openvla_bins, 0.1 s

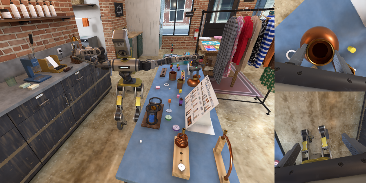R -294 -153 1191, 4 86 51, -99 -3 14, 110. L 596 -148 1386, 11 93 36, -92 23 -31, 67. Base. Camera 751, -4 -86 -51

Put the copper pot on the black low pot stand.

128 128 128 128 128 128 255 124 117 116 128 131 130 131 128 128 128
